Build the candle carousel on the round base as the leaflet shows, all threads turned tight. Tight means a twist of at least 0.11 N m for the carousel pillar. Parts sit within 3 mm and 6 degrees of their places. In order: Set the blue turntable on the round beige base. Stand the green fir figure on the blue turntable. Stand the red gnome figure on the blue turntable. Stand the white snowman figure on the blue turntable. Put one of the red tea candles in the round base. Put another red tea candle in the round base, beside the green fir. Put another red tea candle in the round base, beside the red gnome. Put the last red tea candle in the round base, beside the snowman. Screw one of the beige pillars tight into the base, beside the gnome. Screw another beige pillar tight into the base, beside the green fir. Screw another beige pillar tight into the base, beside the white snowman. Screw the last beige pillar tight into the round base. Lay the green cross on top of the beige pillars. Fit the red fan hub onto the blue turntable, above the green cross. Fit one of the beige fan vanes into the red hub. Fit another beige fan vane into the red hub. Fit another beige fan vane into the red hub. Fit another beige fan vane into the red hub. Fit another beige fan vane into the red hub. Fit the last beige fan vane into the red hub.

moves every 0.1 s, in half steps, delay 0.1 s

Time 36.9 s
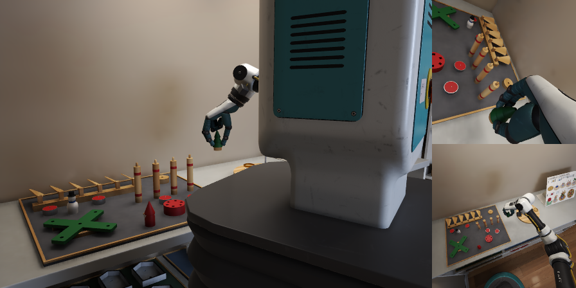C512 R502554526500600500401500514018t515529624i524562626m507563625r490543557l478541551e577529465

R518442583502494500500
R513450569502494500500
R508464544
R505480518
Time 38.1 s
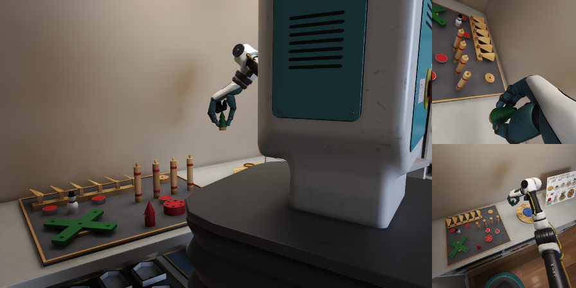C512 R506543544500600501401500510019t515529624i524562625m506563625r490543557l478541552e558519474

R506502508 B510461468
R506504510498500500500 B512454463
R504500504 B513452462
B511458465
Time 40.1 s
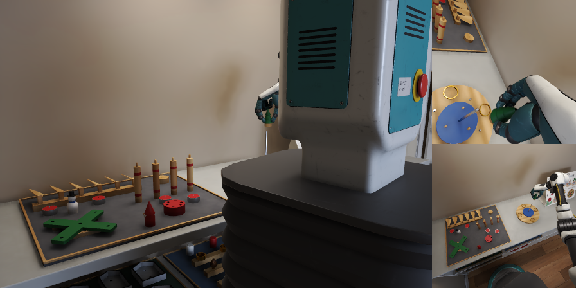C512 R549544574500600500403500526019t514529624i524562625m506564625r490543557l478541552e588519496

R506588498502500504500t502507498
R506596498502500504500
R504592496502500504500
R504578496
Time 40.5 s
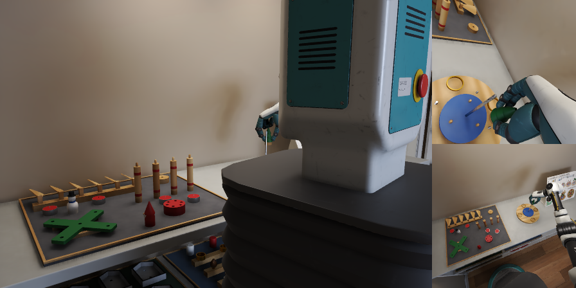C512 R550562575498600501403498526019t515529624i524562625m506563625r490543557l478541552e590524493

R504558496502500502500
R502530496
hold
R500496496
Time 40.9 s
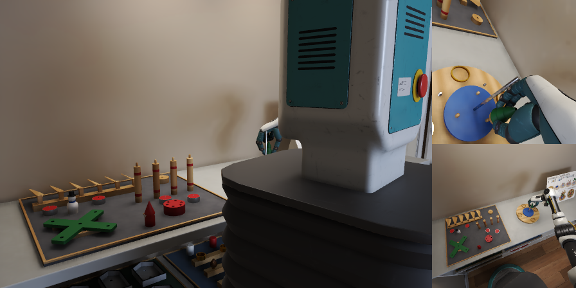C512 R550575575496600502404496526019t515529624i524562625m506563625r490543557l478541552e589528491

R500496496502502500500
hold
hold
hold
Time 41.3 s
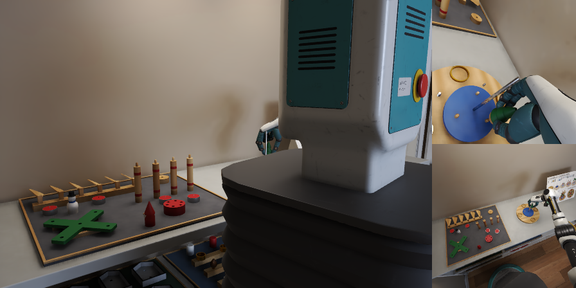C512 R550575575496600503404496527019t515529624i524562625m506563625r490543557l478541552e590528491

hold
hold
R502494494
hold
R502494496
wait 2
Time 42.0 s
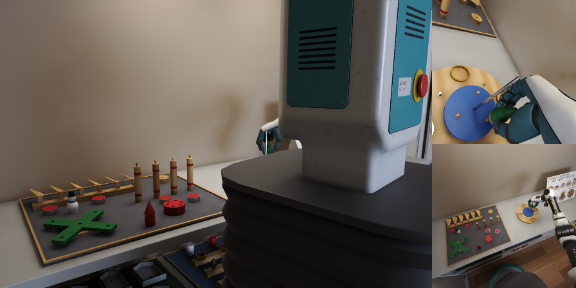C512 R551575575496600503404496527019t515529624i524562625m506563625r490543557l478541552e590528491

hold
R500514492t500506499
R500530490502500500500
R500528490
R500510494
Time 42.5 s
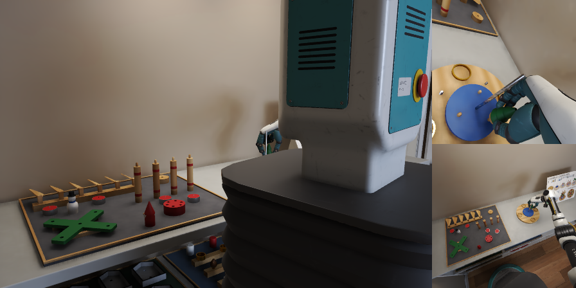C512 R551577574496600503404496527019t515529624i524562625m506563625r490543557l478541552e590529490

R500500496
R500500496
R500502496
hold
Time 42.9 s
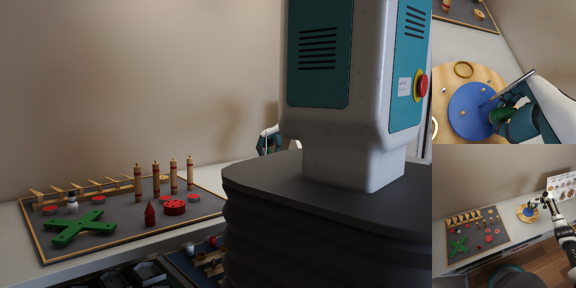C512 R551581574496600503404496527019t515529624i524562625m506563625r490543557l478541552e590530490

R500498496
hold
R500496496
hold
